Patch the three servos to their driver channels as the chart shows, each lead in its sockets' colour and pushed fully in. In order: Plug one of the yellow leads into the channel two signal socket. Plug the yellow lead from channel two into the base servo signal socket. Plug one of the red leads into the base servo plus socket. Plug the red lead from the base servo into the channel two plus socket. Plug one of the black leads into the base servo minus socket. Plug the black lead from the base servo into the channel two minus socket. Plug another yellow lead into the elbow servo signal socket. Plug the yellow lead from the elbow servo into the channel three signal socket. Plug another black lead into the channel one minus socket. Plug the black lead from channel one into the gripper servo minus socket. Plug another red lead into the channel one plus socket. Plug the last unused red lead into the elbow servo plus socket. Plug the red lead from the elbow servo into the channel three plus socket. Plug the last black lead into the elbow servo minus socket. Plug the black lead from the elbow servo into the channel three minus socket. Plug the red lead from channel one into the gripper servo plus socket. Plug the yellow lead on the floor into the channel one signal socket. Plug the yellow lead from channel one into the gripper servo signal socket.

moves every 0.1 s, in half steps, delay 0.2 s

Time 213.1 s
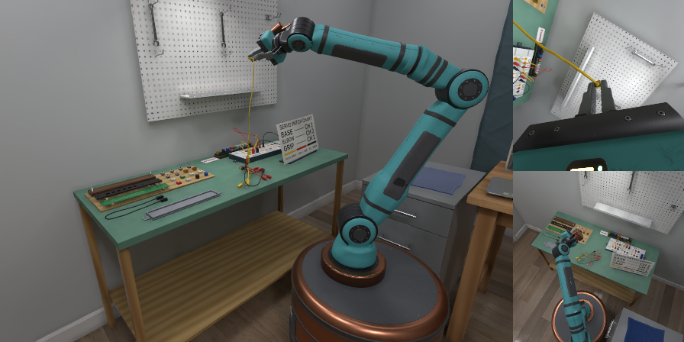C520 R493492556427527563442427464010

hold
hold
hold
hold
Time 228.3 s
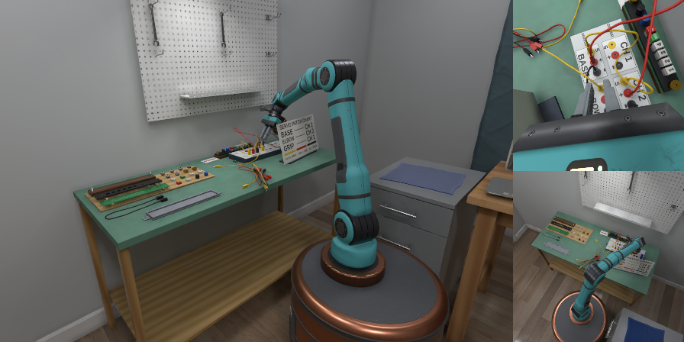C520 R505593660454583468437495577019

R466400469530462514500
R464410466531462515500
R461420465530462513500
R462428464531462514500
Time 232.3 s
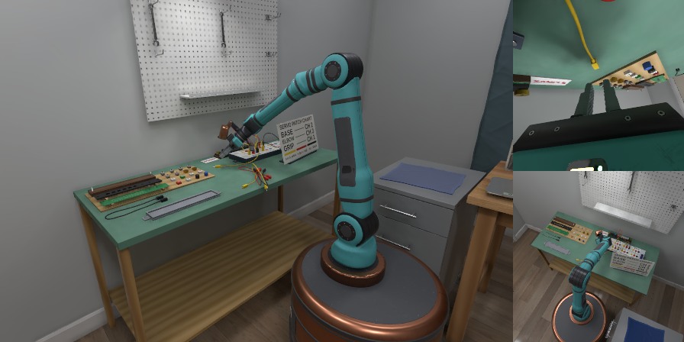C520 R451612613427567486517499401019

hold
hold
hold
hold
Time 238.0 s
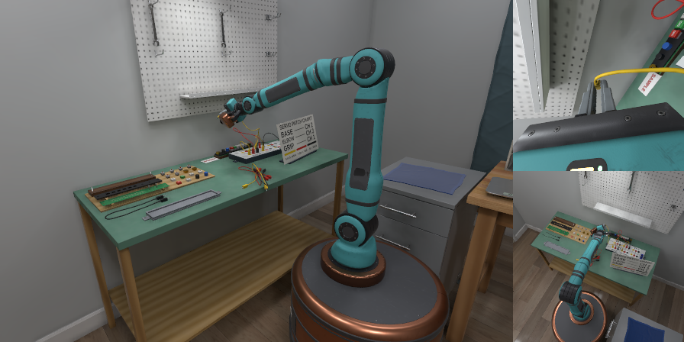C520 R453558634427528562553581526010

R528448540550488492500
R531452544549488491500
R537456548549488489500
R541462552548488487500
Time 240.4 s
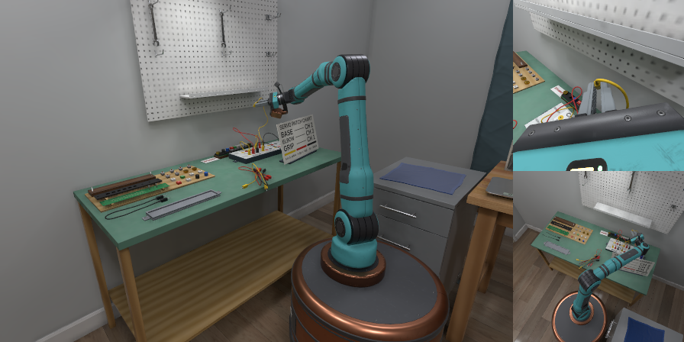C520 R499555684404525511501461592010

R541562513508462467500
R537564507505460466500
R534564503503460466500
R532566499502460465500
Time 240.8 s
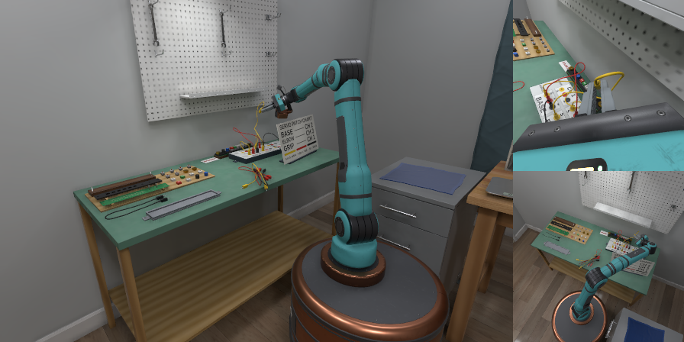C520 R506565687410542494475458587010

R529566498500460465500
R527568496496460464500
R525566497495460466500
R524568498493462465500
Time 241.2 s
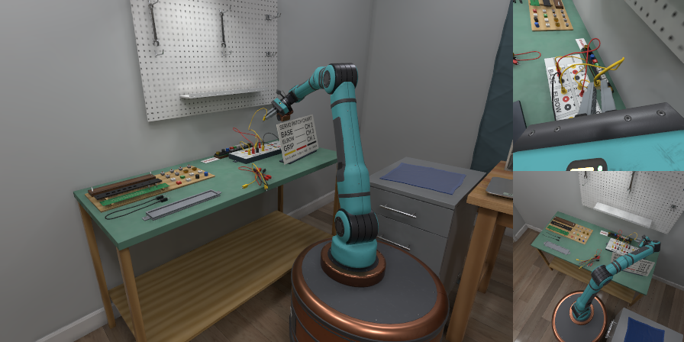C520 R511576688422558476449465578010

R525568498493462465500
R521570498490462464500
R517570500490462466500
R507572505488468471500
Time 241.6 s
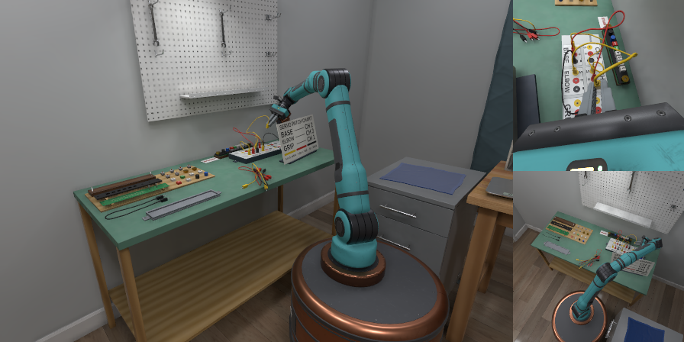C520 R515587688442570459428479566010

R497572510489474476500
R492568510490484485500
R489560509492490491500
R491540505
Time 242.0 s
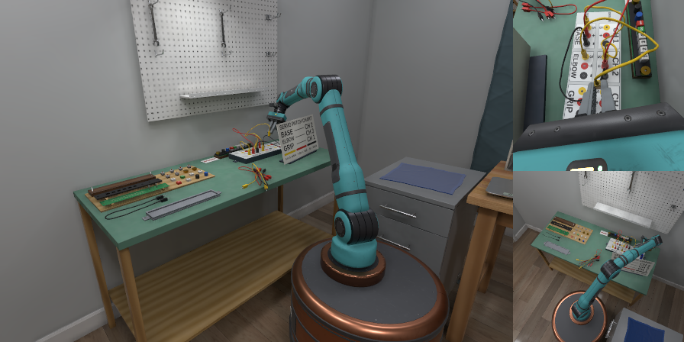C520 R517599689462575446416495554010

R495524503496498498500
hold
hold
hold
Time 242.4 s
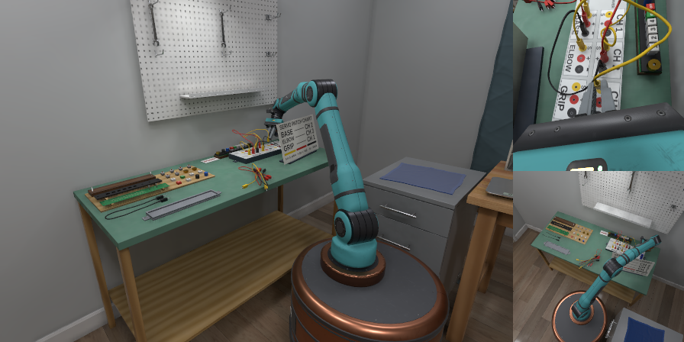C520 R515606690465574443414500551010

R499498498
hold
hold
hold
hold
R500496496
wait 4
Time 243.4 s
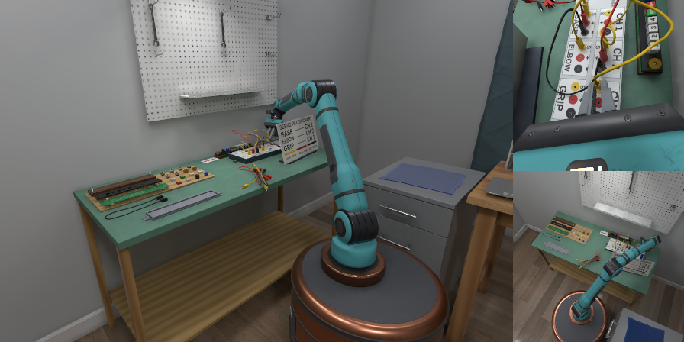C520 R515606690466574442414500551010

hold
R501498497502500499490
R500502496
R500506496503500498500
R500508496
R501510497
R501512497
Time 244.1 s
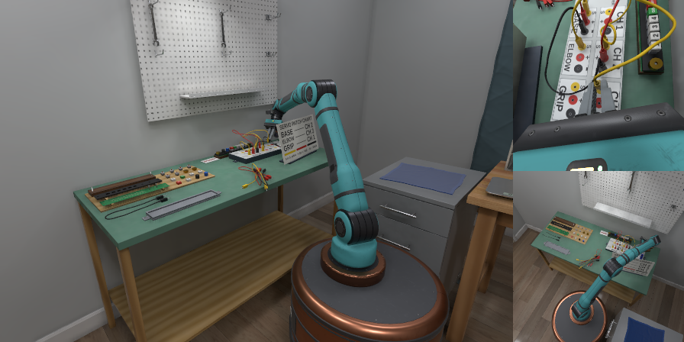C520 R515608690466575443414500551010

R501514497
R501516497
R499522498
R499498498500500500500
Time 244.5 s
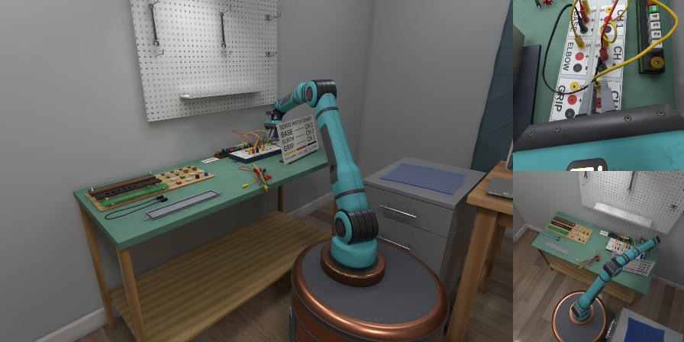C520 R515608690465575443414499551010

hold
R499498498503500498500
hold
hold
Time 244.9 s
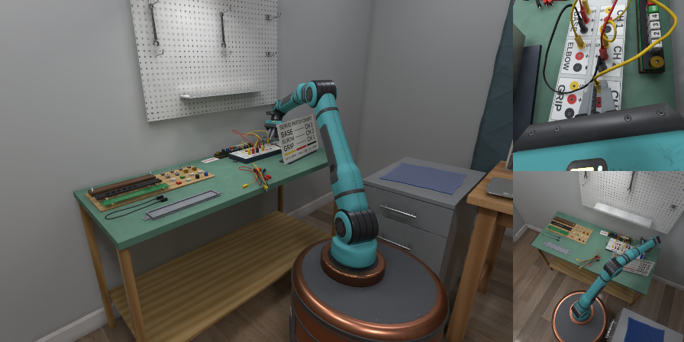C520 R515608690466574443414500551010

R500496496
hold
R500498496
R500502496
R500504496
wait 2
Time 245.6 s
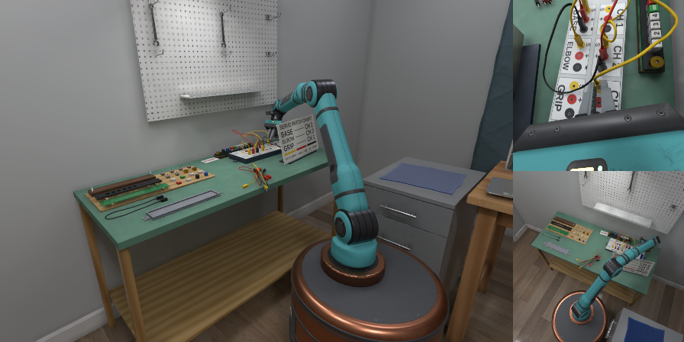C520 R515608690466575444414499551010

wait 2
R498504497
hold
R500502496
R501502495
R500504493
R498502492
R497502495
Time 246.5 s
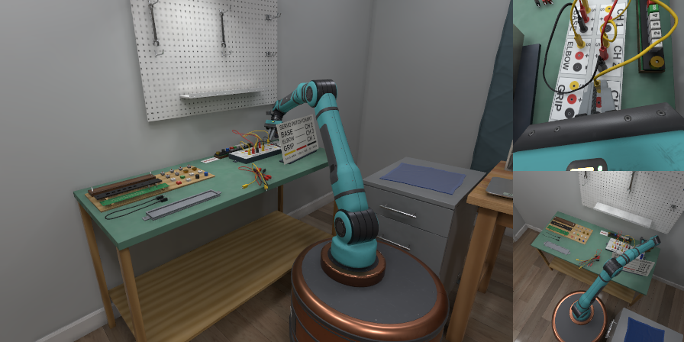C520 R515608690466575444414499551010

R498502497499500498500
R499504498499502498500
hold
R499502498500502500500
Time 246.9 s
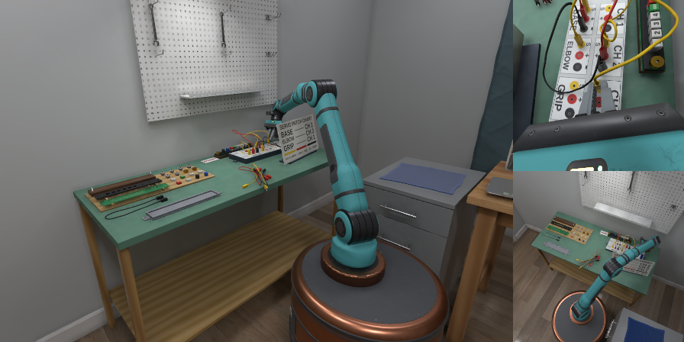C520 R515608690466575443414500551010

hold
R495500496
R494500494
R495502496
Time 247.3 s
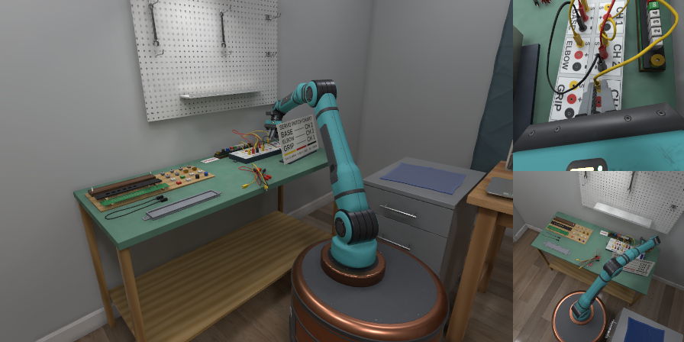C520 R515609690466575444415500552010

hold
R495502499
hold
R496502498
R499504498
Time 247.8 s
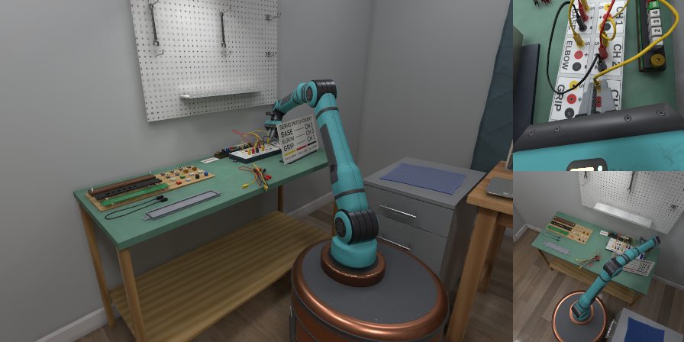C520 R515609690466575443415501552010

R498502497
R498502497
R500502496
R501502495
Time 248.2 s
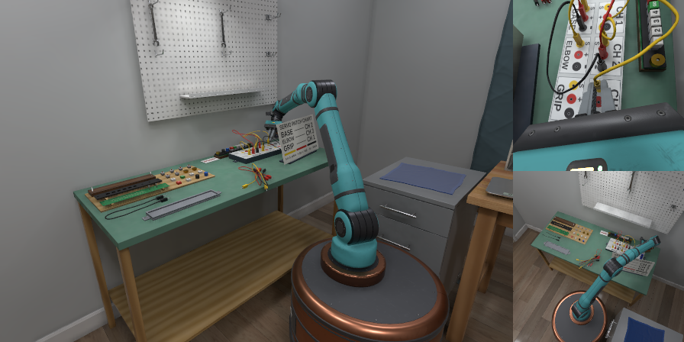C520 R515609690466575443415501552010

R500502493
R499502491
hold
R499500491
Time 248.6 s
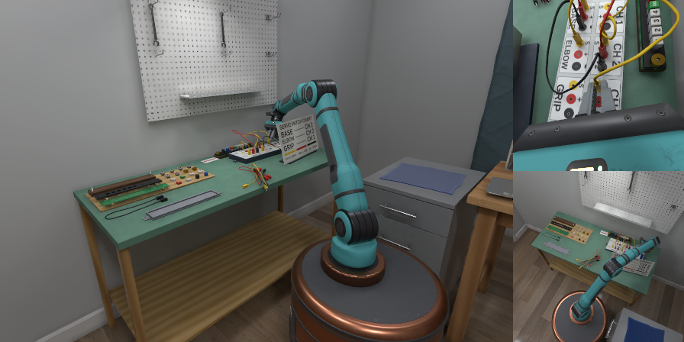C520 R516610690465575444415500552010

R501500495
R501504497500500500500
R501504497501500502500
R501506497
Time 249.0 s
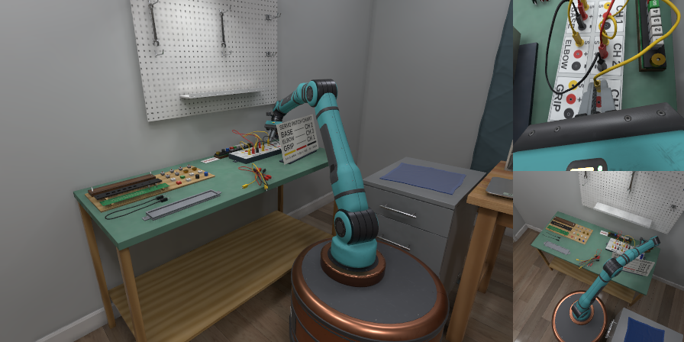C520 R516610690465576445415499552010

R499506498503502501500
R499506498503502501500
R499506498
R499506498501500502500
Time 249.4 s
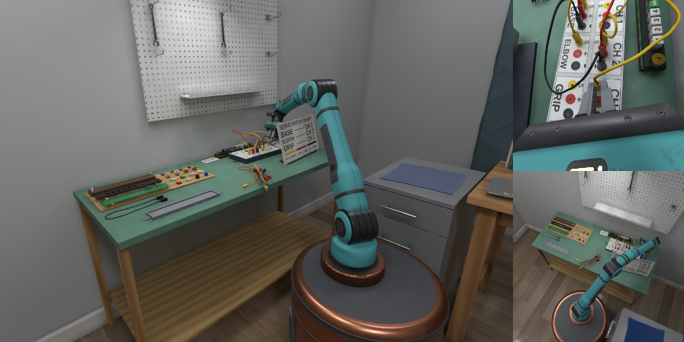C520 R516610690464576445415498553010

R499508498499500503500
hold
R498508497499500503500
R498506497498500501500
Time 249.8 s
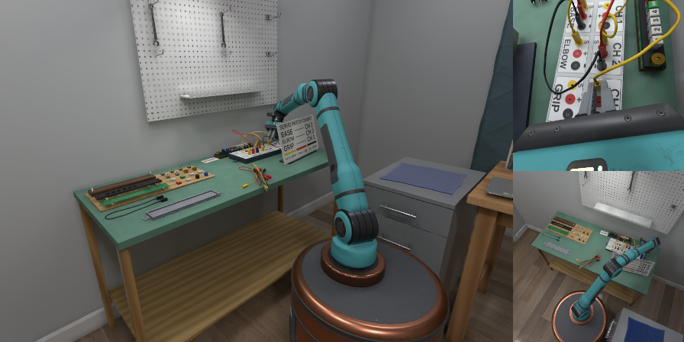C520 R516610690463574445415497553010

R497506495497500502500
R497506495497500502500
R499504494497500502500
R499504494497500502500
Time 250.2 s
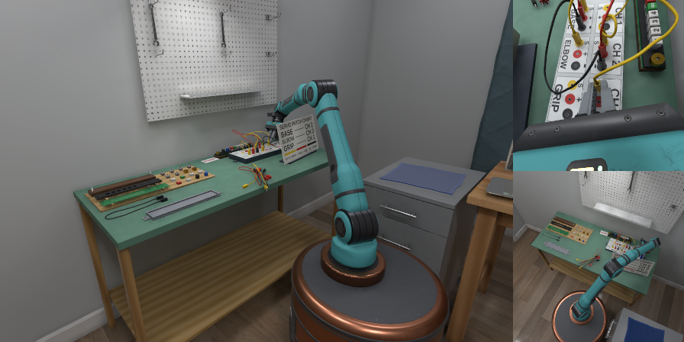C520 R516611690462573443415497553010

R499506494497500502500
R501496497500500500500
hold
hold
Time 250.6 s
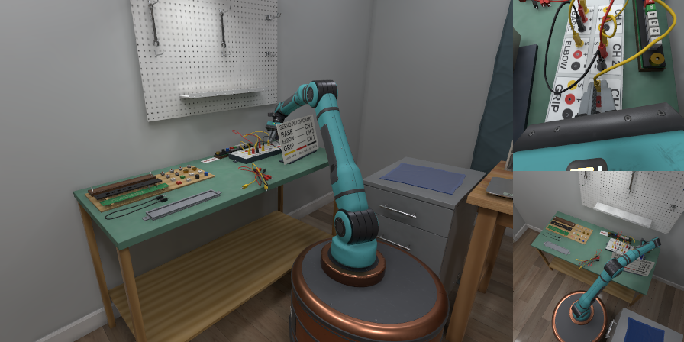C520 R516611691461572442416497554010

hold
hold
R498496497502500499500
R498496497504500495500
R498496497507500493500
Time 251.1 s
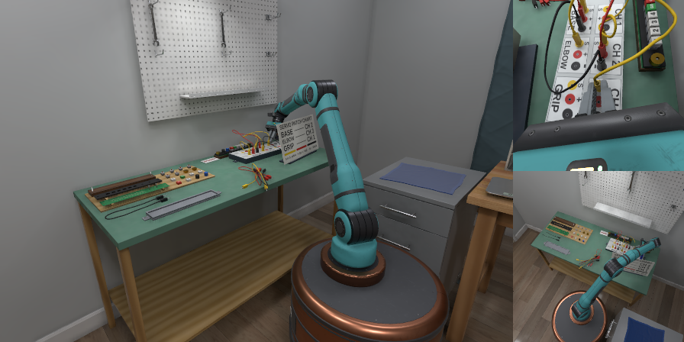C520 R516611691461572443416497554010

R497496495510500489500
R497498495510500489500
R498502497
R498506497
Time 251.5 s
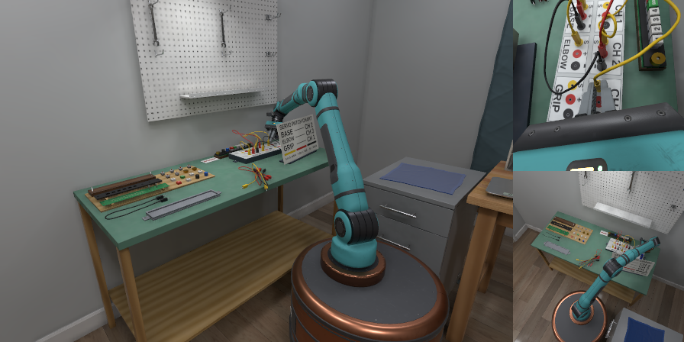C520 R515610690465577446415499553010

R501510497
R501514497
R501518497
R501522497
R499498498
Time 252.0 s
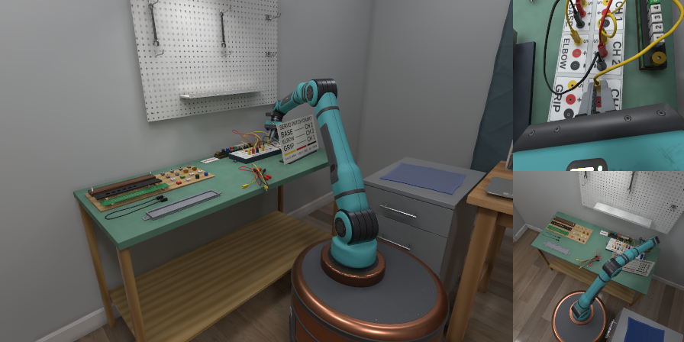C520 R515610690466577447415499553010

hold
hold
hold
hold
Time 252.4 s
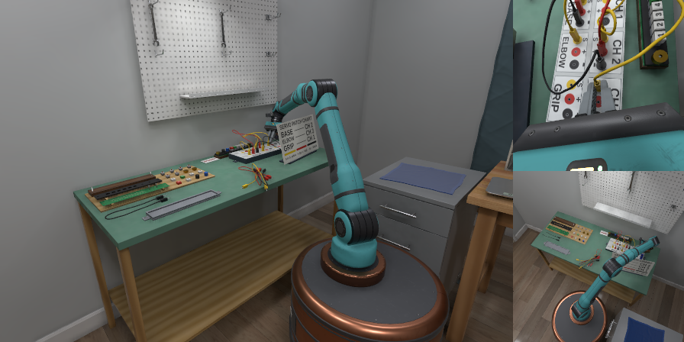C520 R515612690467578447415500553010

hold
R501496497500500500500
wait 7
R499498498500500500510
R499498498500500500509
hold
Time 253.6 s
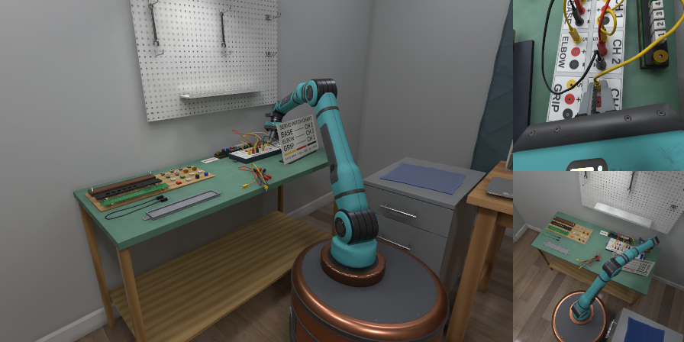C520 R515611690467578447415500553010

hold
R501496497
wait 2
R505474501504502502500
R513448502508502502500
R521416496512502504500
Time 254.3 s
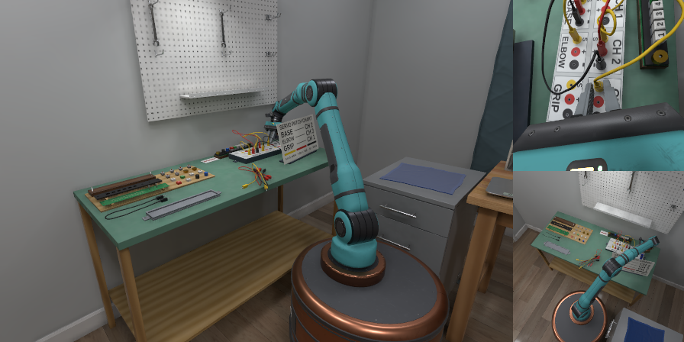C520 R515611690467578447415500553019

R528396485514504503500
R535384469517504504500
R537376450517504504500
R538376433515502505500
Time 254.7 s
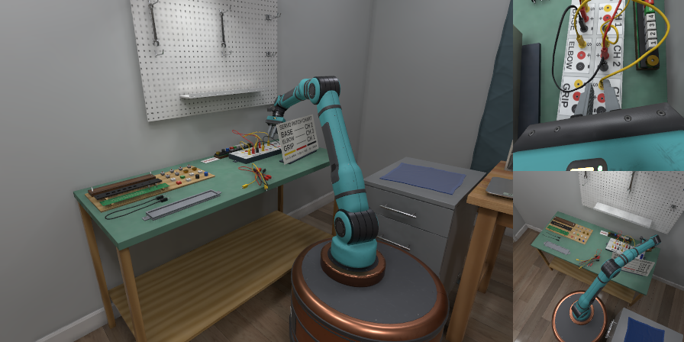C520 R519599690465581453416495555019

R536380422514504503500
R534386413511508502500
R534394409511514502500
R527412415508526502500
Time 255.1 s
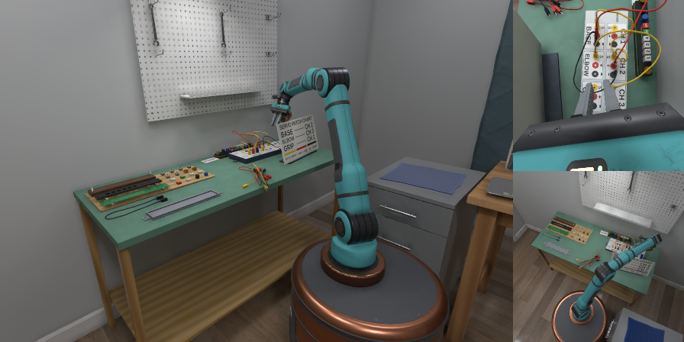C520 R525580680462583460418489556019

R521428425507538503500
R515444434502546503500
R512454440501550504500
R511458442500552506500
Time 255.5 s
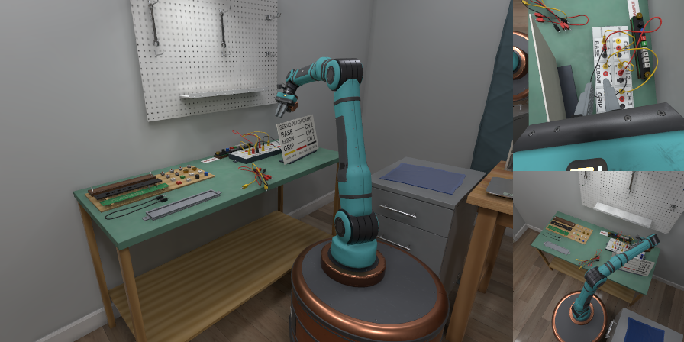C520 R529566667456585470427485567019

R509462446499552507500
R509466446497552508500
R507468450494550508500
R507472451494550510500
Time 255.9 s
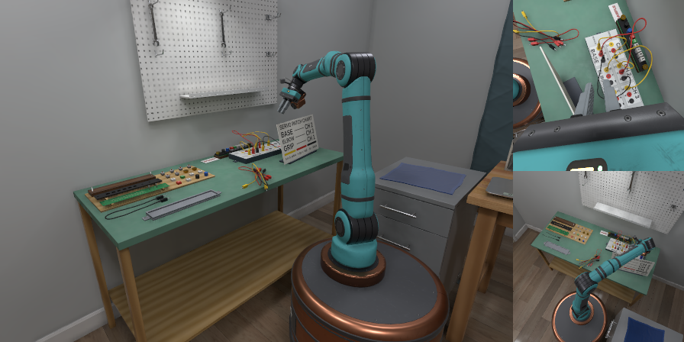C520 R531560658446583484449483585019

R505472452494550513500
R505474453493550512500
R504476453492548514500
R504480456491548514500
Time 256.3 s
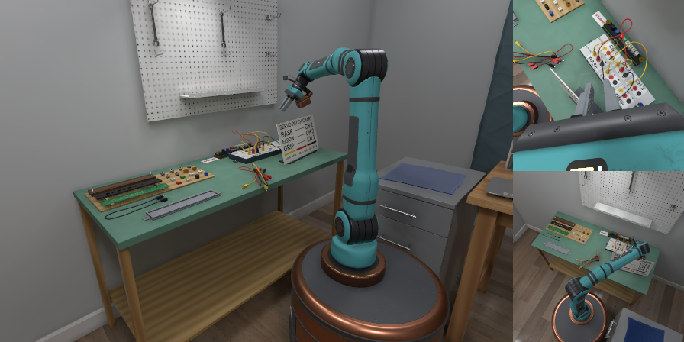C520 R532556651439579498476484596019

R503482456489548517500
R504482456489548517500
R503482458488546518500
R504484458487546519500
